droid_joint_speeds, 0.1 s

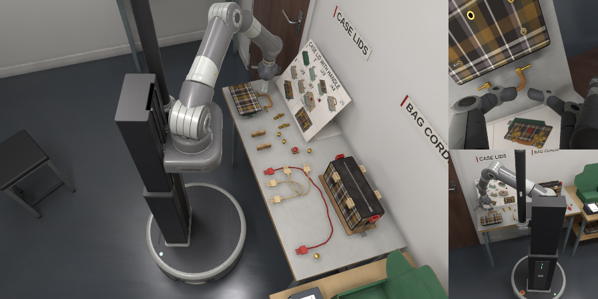R joints -74 63 -22 82 18 48 -53, 382 534 876, 0 -1 -100, 18 98 -1, 18, tips 0 -23 158, 30 124 158, 0 18 160, -30 121 160. Torso joints 900. Base. Camera 189 -691 2164, -1 54 -84, 100 1 -1

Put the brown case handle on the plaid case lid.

[0.06, 0.07, 0.06, -0.04, 0.02, -0.07, -0.07, 0.89, 0.000, 0.009, 0.002, 0.000, 0.032, -0.028, 0.000, 0.035, 0.015, 0.000, 0.000, 0.000, 0.000, 0.000, 0.000, 0.00]
